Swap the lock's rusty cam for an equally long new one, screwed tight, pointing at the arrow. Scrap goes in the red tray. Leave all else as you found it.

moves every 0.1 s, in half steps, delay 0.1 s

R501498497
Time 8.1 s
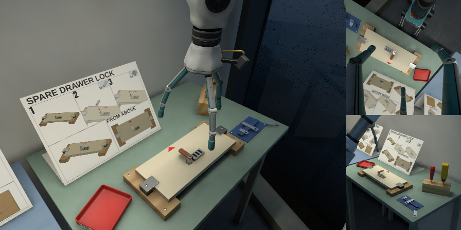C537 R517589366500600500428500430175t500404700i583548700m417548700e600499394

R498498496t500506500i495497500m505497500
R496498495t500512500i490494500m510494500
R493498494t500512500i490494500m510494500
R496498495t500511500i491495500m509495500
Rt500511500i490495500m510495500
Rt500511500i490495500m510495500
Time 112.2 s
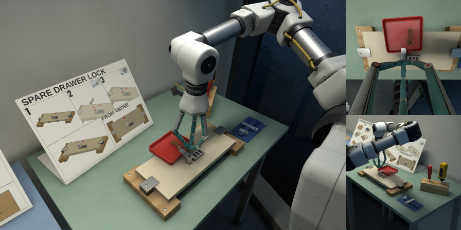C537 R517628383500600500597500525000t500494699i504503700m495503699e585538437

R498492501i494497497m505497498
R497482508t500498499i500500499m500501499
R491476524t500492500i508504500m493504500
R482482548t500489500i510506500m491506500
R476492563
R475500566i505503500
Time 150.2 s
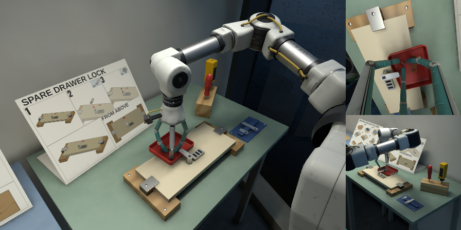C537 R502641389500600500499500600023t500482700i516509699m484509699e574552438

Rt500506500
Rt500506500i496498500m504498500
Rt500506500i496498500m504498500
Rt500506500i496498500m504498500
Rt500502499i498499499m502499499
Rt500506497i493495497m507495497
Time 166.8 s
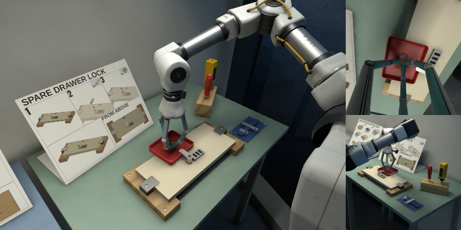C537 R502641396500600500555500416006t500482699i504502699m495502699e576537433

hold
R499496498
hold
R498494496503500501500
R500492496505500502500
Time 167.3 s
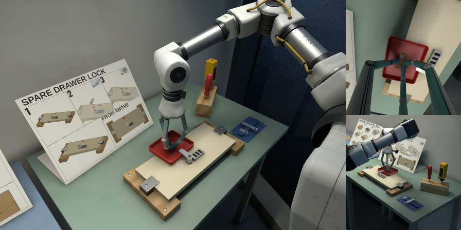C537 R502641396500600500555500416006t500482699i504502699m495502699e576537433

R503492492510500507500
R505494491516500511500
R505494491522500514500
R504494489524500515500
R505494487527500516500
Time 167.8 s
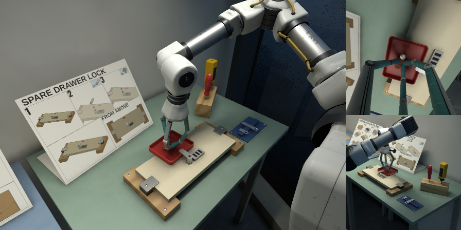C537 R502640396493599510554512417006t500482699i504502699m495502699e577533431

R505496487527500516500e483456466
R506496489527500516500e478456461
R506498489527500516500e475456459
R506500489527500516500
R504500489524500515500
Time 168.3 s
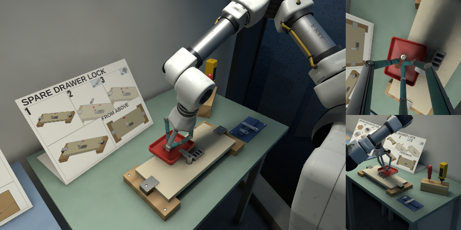C537 R502639395480593530551536422006t500482699i504502699m495502699e572523423

R504500489524500514500
R503500492520500511500
R504500494515500509500
R502498495509500505500
hold
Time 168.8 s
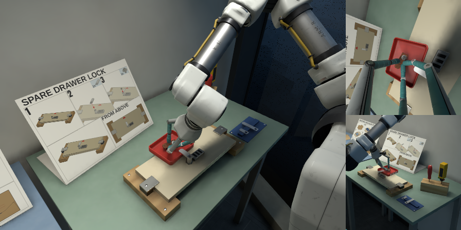C537 R502639395472586543547552429006t500482699i504502699m495502699e565517414

R500498496503500501500
hold
R499498498
hold
hold
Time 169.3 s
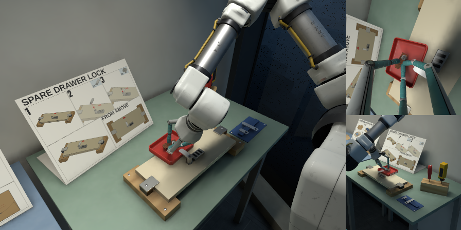C537 R502639395471585545547553429006t500482699i504502699m495502699e564517413

hold
R499498498494500496500
R498496501490500493500
R497496503482500488500
R495494504476500486500e541522543
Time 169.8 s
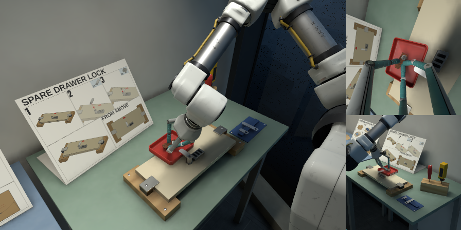C537 R502639395473587541548549427006t500482699i504502699m495502699e566517415

R494494505471500484500
R494494507470500483500
R494496507470500481500
R494496507470500481500
R494498505470500483500
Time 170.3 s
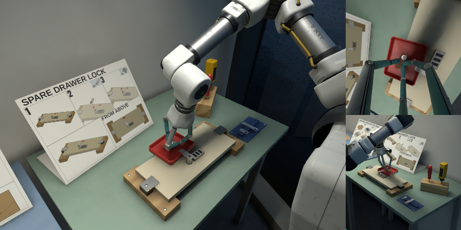C537 R502639396486597521553525419006t500482699i504502699m495502699e574524425

R494498507473500484500
R494498505476500486500
R495498504482500488500
R498498501487500490500
R498498501491500495500
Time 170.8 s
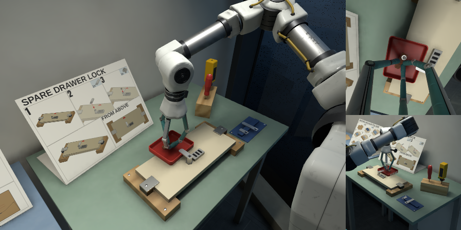C537 R502639396498600503555504416006t500482699i504502699m495502699e577534432

R499498498495500498500
hold
hold
R499498498
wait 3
R501500497
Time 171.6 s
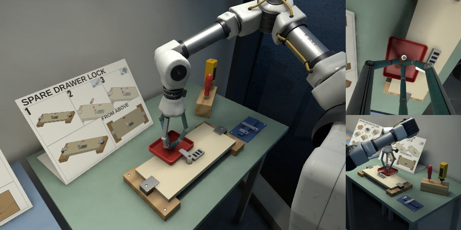C537 R502639396500600500555500416006t500482699i504502699m495502699e577536433

hold
R501502497
hold
R498502496
hold
R500502496
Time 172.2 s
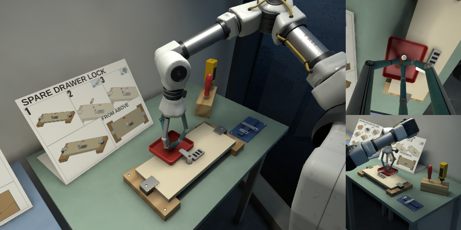C537 R502640396499600500555500416006t500482699i504502699m495502699e577536433

R500500496
R502500495
R500500496
R500500496
R500500496
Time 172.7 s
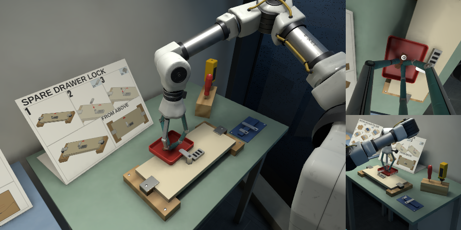C537 R502641396499600500555500416006t500482699i504502699m495502699e577536433

hold
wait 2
Ri491495496
Rt500504499i496498498m504499498
Rt500501500i506503499m495504499
Rt500498501i513507500m489507500
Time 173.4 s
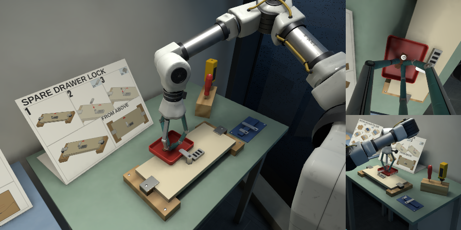C537 R502641396499600500555500416006t500482699i504502699m495502699e576536433

Rm489507501
Rt500497501i509505501
hold
Rt500498500
hold
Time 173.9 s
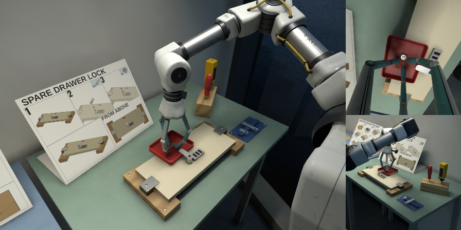C537 R502641395499600500555500416026t500481699i517510700m483510700e576536433

R499492498t500498501
R499486498
R499480498
R501478497502498499500t500504500i498499500m502499500e505490498
R502478499502492499500t500506498i495497498m505497498e505488496
R503480501502484499500t500503499i498499500m502499500
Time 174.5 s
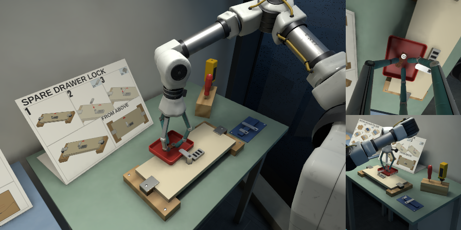C537 R502638396499600500555500416027t500480700i517510700m483510700e577535433

R506484508500466500500
R508484514500448500500m498501501
R509488516500440500500
R510490513500442500500
R509494509500456500500
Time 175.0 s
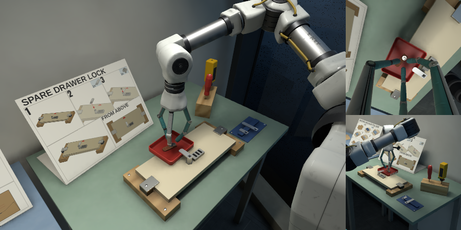C537 R503635398500600500576500435022t500483699i515509700m485509700e580535434

R505496506500470500500
R503498501500484500500
hold
hold
hold
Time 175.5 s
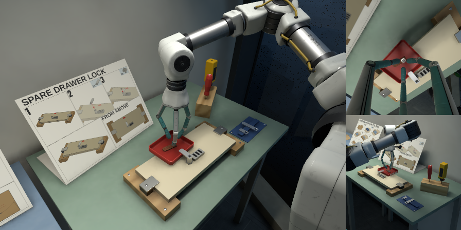C537 R504634400500600500589500454022t500483699i515509700m485509700e582537436

R499504498t500502500i497499500m503498500
R499510498t500504500i496498500m505497500
R500514500t500504500i496497500
R502512499t500501500i499499500m501499500
R501510497t500504499i493496498m506496498
R501508497t500502500i499499500m501500500
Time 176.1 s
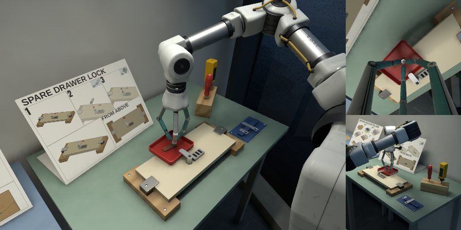C537 R504637400500600500589500454013t500487699i511506700m489506700e582539436

R498506496t500502500i496498499m504498499
R499506498i502501501m498501501
hold
hold
Rm499501500
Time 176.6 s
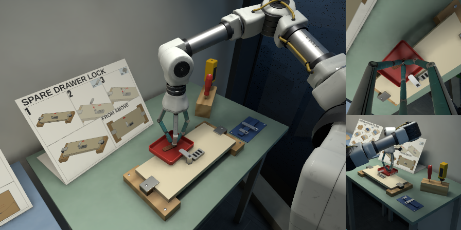C537 R504639400500600500589500454008t500489699i509505699m491505699e581540436

hold
hold
R500498496
hold
R500500496
R500500496
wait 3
R501498497
R501500497
hold
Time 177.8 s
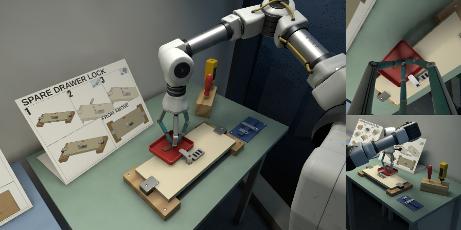C537 R504639400500600500589500454009t500489699i509505699m490506699e581540436

R501502497
hold
R501502497
hold
hold
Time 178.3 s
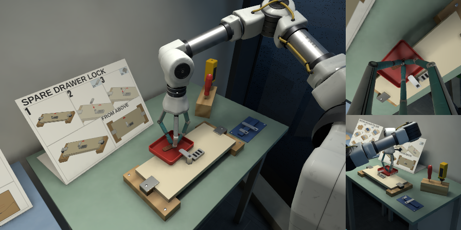C537 R504640400500600500589500454009t500489699i509505699m490506699e581540436

hold
R499498498
Rt500500501
hold
R499500498
hold
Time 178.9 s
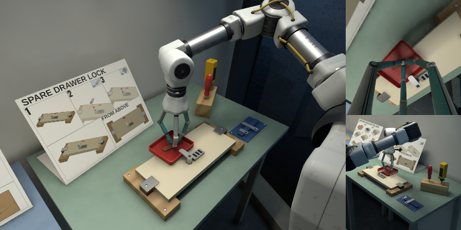C537 R504640400500600500589500454010t500489700i510505699m490506699e581540436

R499502498
Rt500500499
hold
hold
hold
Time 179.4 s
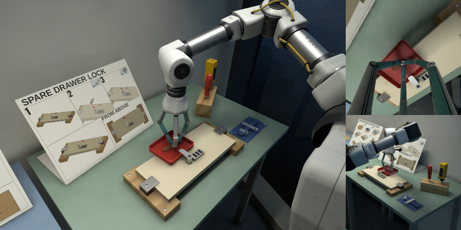C537 R504640400500600500589500454010t500489699i510506699m490506699e581540436

hold
Ri500501500
Ri498499500m501499500
Rt500504498i493496497m507496497
Rt500506498i491494497m509495497
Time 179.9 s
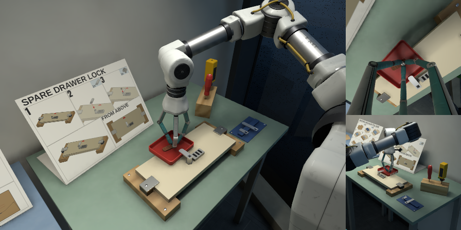C537 R504640400500600500589500454010t500489699i510506699m490506699e581540436

hold
hold
hold
hold
hold
